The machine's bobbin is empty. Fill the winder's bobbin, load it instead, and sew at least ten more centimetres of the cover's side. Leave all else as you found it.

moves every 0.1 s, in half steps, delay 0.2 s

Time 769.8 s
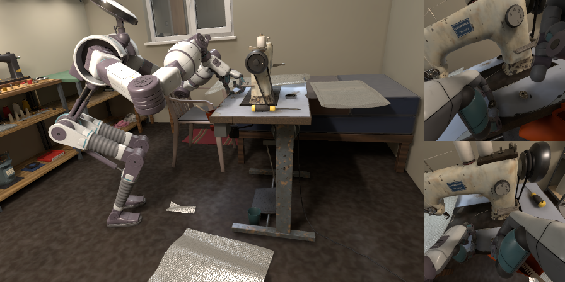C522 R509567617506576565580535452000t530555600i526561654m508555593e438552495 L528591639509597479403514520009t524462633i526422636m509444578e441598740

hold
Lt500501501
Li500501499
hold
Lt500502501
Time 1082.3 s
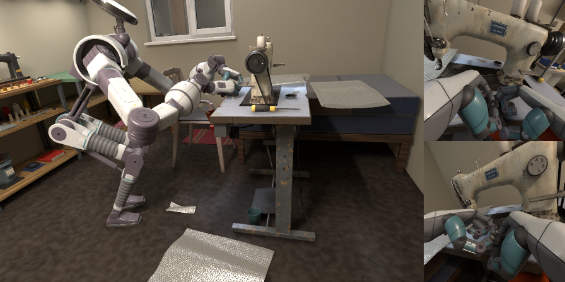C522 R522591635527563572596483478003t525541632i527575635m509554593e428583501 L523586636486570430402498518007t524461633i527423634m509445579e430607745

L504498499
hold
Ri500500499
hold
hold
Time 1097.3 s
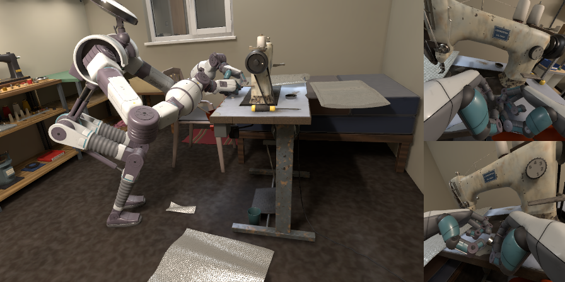C522 R523589634528563572596483478000t525552632i528568634m509556579e428582501 L525583638486570430402498518013t524466634i526418635m509446592e430605746

L485500505
L485498505
L489498504
L496500501
hold
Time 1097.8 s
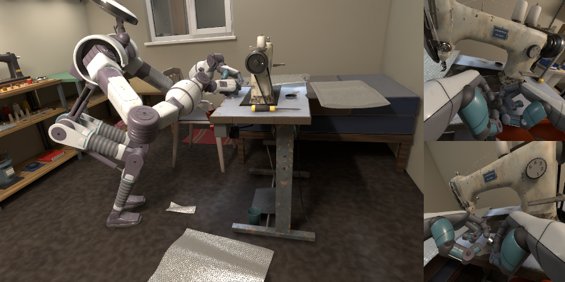C522 R523589634528563572596483478000t525552632i528568634m509556579e428582501 L521583639486570430402498518013t524466634i526418636m509446593e428606748

hold
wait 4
L499502498
hold
hold
hold
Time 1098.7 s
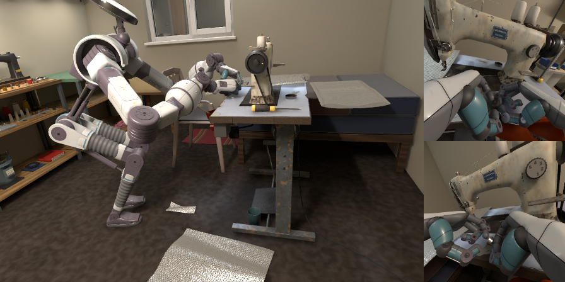C522 R523589634528563572596483478000t525552632i528568634m509556579e428582501 L521584639486570430402498518013t524466634i526418636m509446593e428606748

hold
hold
hold
L499502498
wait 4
L500502498
hold
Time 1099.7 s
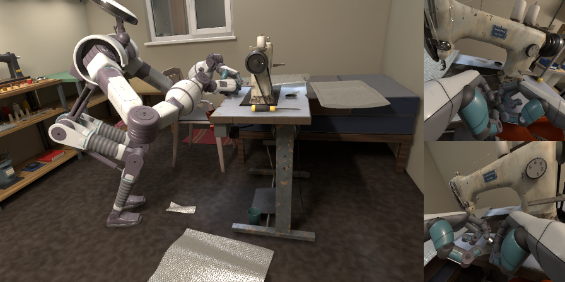C522 R523589634528563572596483478000t525552632i528568634m509556579e428582501 L520584639486570430402498518013t524466634i526418636m509446593e428606748

hold
hold
L502488511
L503476521498502501500i500499499
L509462533
L513456540500502500500
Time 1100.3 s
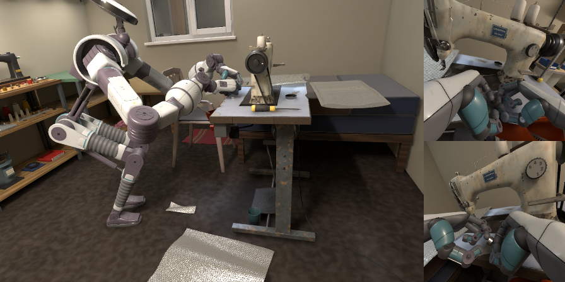C522 R523589634528563572596483478000t525552632i528568634m509556579e428582501 L521583640486570430402498518013t524466634i526418636m509446593e428605748

L518450543504504499500
L518452543507506498500
L521450542507508498500
L523452542507506498500
L525450543507506498500
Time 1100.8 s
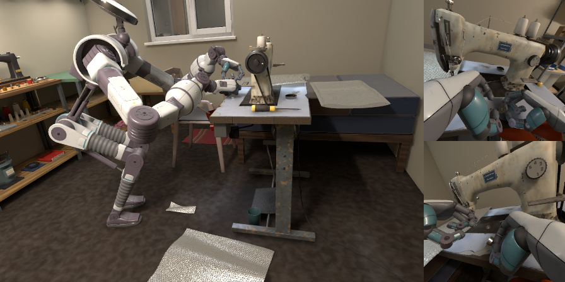C522 R523589634528563572596483478000t525552632i528568634m509556579e428582501 L524572650484572432402499522013t524466634i526417635m509446593e433597753

L521454542507508496500
L518460535
L514472526504504499500
L507482514
hold
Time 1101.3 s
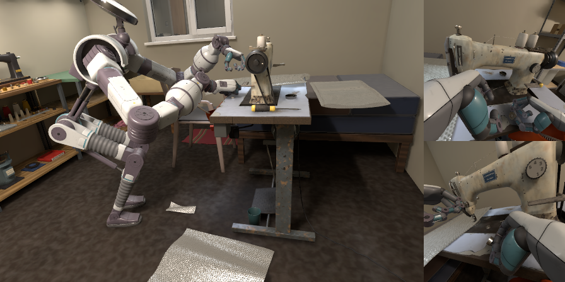C522 R523589634528563572596483478000t525552632i528568634m509556579e428582501 L529561660482575437404500527013t524466634i526417635m509446593e438588756

L500500500
hold
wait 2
R500500500494498501500
R502498499487496501500
R504496499481494504500
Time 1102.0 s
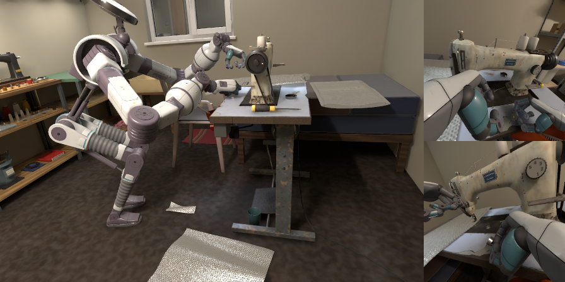C522 R523589634527564572596483479000t525552632i528568634m509556579e428581501 L530559661481576438404499528013t524466634i526417635m509446593e439587756

R504496499476492505500
R504496499472492504500
R505496497472492504500e535462506
R506496499472492504500
R507496498472492504500
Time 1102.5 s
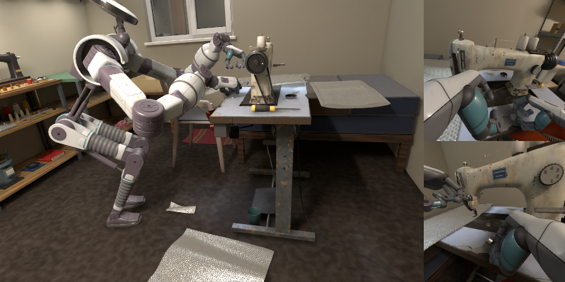C522 R524589633521578559598482489000t525552632i528568634m509556579e435574502 L530559661481576438404499528013t524466634i526417635m509446593e439587756

R504498499474490504500
R504496499474492504500
R504496499472492504500
R506496501472492504500
R506498499472492506500e536470521
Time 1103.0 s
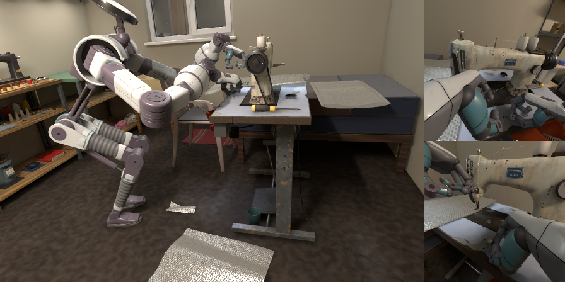C522 R525589632514591538599484501000t525552632i528568634m509556579e444567506 L530559661481576438404499528013t524466634i526417635m509446593e439587756

R504500499472492506500
R504496499472492504500
R504498501472490504500
R504498501472490504500t503509495i501491495
R503498503472492504500
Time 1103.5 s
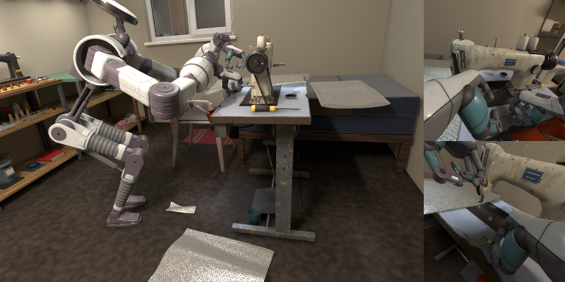C522 R526589631509598519599489510000t525552632i528568634m509556579e452561512 L530559661481576438404499528013t524466634i526417635m509446593e439587756

R504496501473492502500
R503496503473492500500
R503496503473492500500e528474527
R501496504473492500500
R501494502478492499500
